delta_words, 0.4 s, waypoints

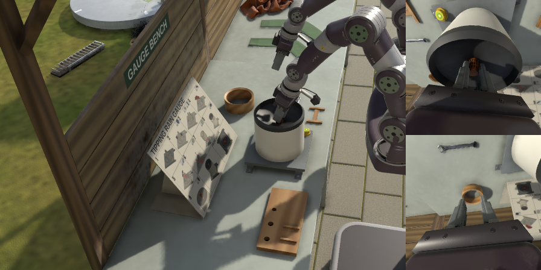R 165 1048 1636, -33 94 9, -25 0 -97, 35. L 147 1106 1395, -26 95 18, -57 0 -82, 22. Base. Camera 1274, -7 64 77, 99 11 0

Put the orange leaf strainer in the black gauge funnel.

R right 0 L down 1 near 1 open 14 B500500500
